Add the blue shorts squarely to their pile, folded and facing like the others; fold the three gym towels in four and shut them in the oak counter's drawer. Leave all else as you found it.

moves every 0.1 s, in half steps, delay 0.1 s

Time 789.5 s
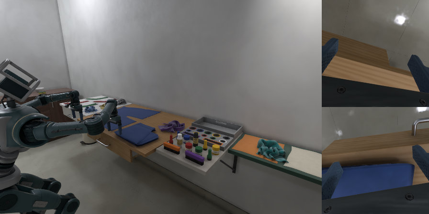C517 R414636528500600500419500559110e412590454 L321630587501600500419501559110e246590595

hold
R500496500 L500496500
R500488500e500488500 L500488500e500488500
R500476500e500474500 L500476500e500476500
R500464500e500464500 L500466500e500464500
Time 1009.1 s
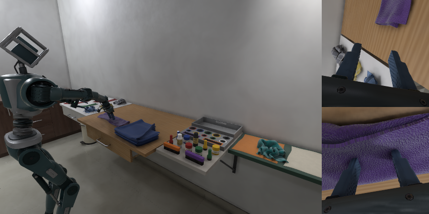C517 R381648631521595523425500567050e363569549 L316617649575548546467587462043e211550625

hold
hold
R500508500
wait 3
R500508500500500500495
hold
hold
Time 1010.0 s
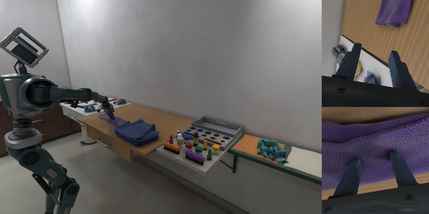C517 R381648631521595523425500567045e363569549 L316617649575548546467587462043e211550625

hold
R500508498500500500494
hold
hold
hold
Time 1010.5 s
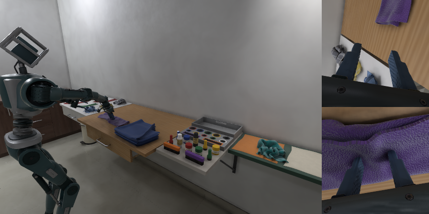C517 R381648631521595523425500567040e363569549 L316617649575548546467587462043e211550625

R500510498500500502495
hold
R498508498
hold
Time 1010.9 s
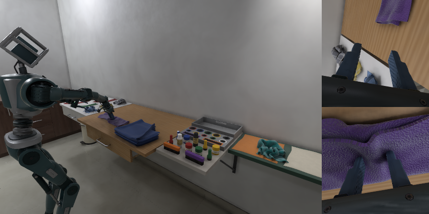C517 R381648631520595523425500567035e364569549 L316617648575548546467587463043e211550625

R500510498500500500495
hold
R500508498
hold
R500508498498500500494
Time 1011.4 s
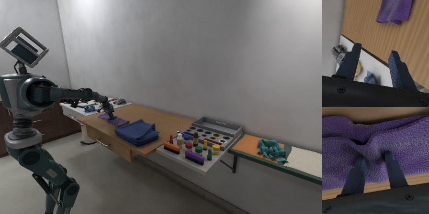C517 R381648631521595524425500567030e364569549 L316617649575548546467587462043e211550625

hold
hold
hold
R498508500500500502495
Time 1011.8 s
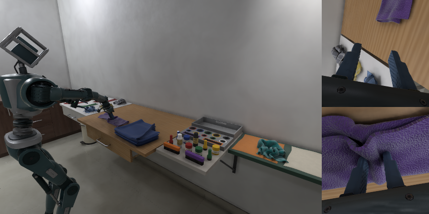C517 R381648631521595523425500567025e364569549 L316617649575548546467587462043e211550625

hold
hold
hold
R498510498500498500495
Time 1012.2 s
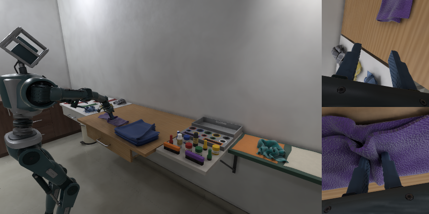C517 R381648631521595523426500567020e363569549 L316617649575548546467587462043e211550625

hold
R500508498
hold
R500508498498500502494
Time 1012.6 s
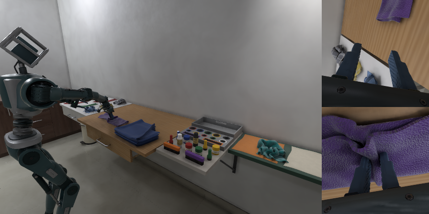C517 R381648631521595524425500566016e364569549 L316617649575548546467587463043e211550625

hold
hold
R500508498500500500500
R500510498500500500495
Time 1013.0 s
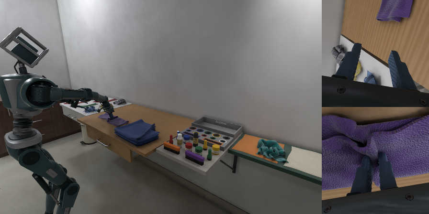C517 R381648631520595523425500566012e363569549 L316617649575548546467587462043e211550625

hold
R500508498
hold
R500508498500502500495
hold
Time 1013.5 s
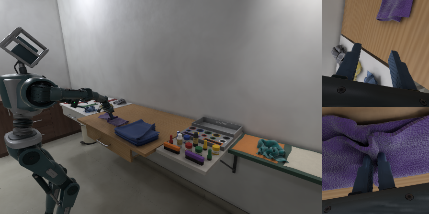C517 R381648631520595524425500566009e364569549 L316617649575548546467587462043e211550625

hold
hold
R500490500
R500480498498500500500
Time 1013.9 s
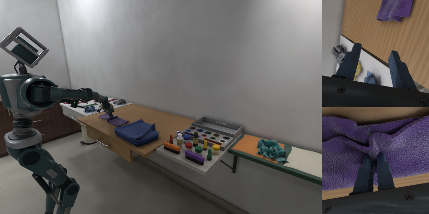C517 R381648631521595524425500566008e364569549 L316617649575548546467587462043e211550625

R500472498
R500468500
R502462500
R500462500
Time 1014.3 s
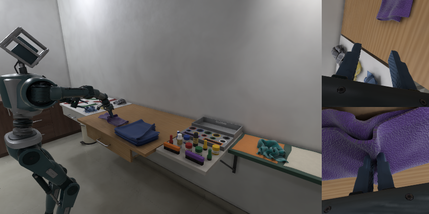C517 R381641631521595523425500566008e367564548 L316617649575548546467587462043e211550625

R500460500
R500460500
R500460500
R500460500
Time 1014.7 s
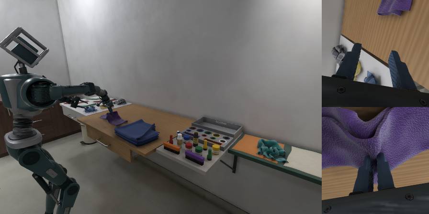C517 R381634631521595523425500566008e370558547 L316617649575548546467587462043e211550625

R500458498498500500500
R500458498
R500454500
R498450500
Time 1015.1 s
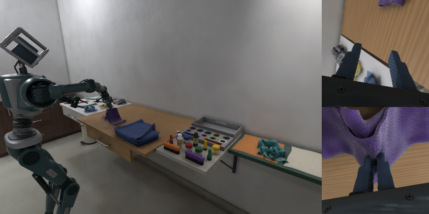C517 R381623631521595522425501566008e372552546 L316617649575548546467587462043e211550625

R498446498
R498444498
R499442496
R497442495
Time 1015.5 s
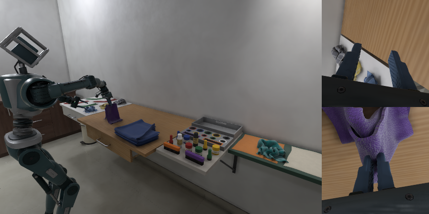C517 R381613631521595523425501566008e374545545 L316617649575548546467587462043e211550625

R497444495
R497448495
R497456495
R497464493
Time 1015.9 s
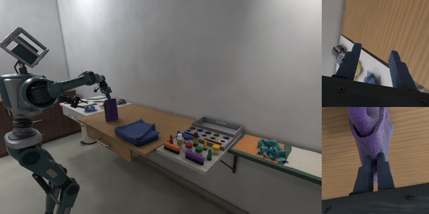C517 R380600630521595523425501566008e375538543 L316617649575548546467587462043e211550625

R497472492
R500476488
R503478482
R507478477
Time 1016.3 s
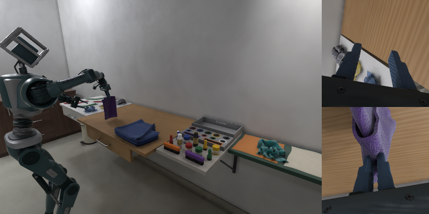C517 R379594628521595523425501566008e376534542 L316617649575548546467587462043e211550625

R510480471
R513482466
R516482462
R516484458e528474462
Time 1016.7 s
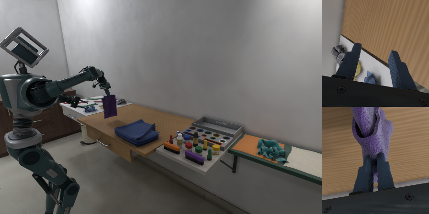C517 R382589621521595523425501566008e382530536 L316617649575548546467587462043e211550625

R519486452
R522488449
R524490447
R526492445
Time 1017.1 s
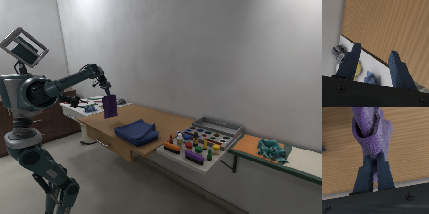C517 R386586610521595523425500566008e389525526 L316617649575548546467587462043e211550625

R527496441
R525496443
R515498466
R506500489
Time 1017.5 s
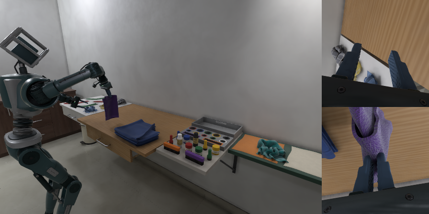C517 R391585599521595523425500566008e396523515 L316617649575548546467587462043e211550625

hold
hold
hold
B494496500
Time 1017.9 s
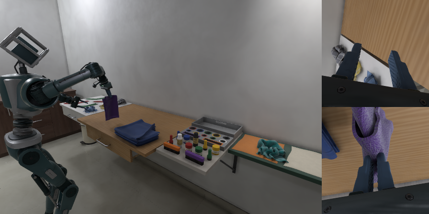C517 R391585598521595523425501566008e396523514 L316617649575548546467587462043e211550625

B482489500
B469481501
B458475501
B452472501
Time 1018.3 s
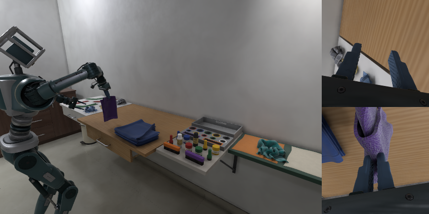C517 R389586588521595522425501566008e395523506 L314617638575548546467587462043e209550617

B451471501
B455473501
R500500500 B463478501
B474485501
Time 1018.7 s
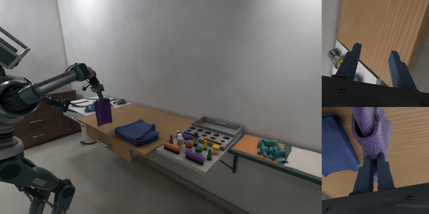C517 R384585565521595523425500566008e390523483 L309617615575548546468587462043e204550593

B487492500
B497496500
B499495500
B496490500
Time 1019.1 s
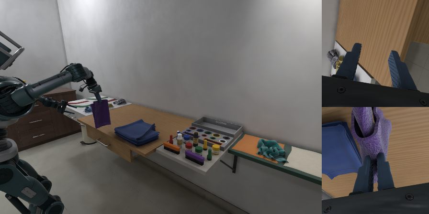C517 R384585559521595523425501566008e389523474 L308617609575548546468587462043e203550584

B492484500
B489478500
B487473501
B485470501
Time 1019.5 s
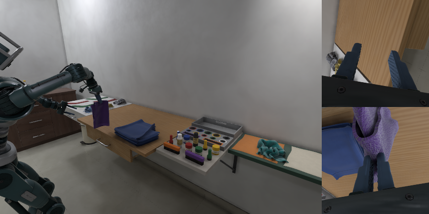C517 R386585553521595523425501566008e392523468 L310617603575548546468587462043e206550578

B484467500
B483465500
B483464501
B482464501
